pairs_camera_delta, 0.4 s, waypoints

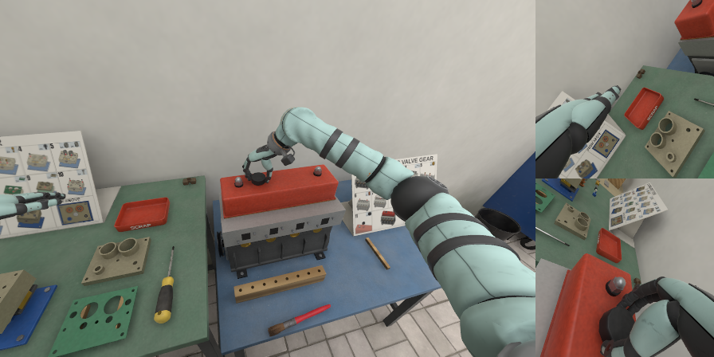R -26 -2 599, -1 78 62, -95 -21 25, 38, tips 12 15 104, 21 65 105, 5 66 105. L -419 101 354, -3 79 62, 4 62 -78, 25, tips 46 -87 63, 22 -120 81, 4 -129 86. Base. Head -14 33. Camera 1416, 2 -78 -62

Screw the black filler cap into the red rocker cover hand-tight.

R: position x=-2 y=+0 z=+0 rotation rx=-0.9 ry=+39.4 rz=+32.2 grip=-17 thumb thumb_x=+2 thumb_y=+19 thumb_z=-4 index index_x=-2 index_y=-12 index_z=-2 middle middle_x=+0 middle_y=-13 middle_z=-3 | L: position x=+0 y=+0 z=+0 rotation rx=+0.5 ry=-0.1 rz=-0.3 grip=-1 thumb thumb_x=+0 thumb_y=+0 thumb_z=+0 index index_x=+0 index_y=+0 index_z=+0 | base forward=+0 left=+0 turn_left=-0.1 | head pan=+0.0 tilt=+0.1
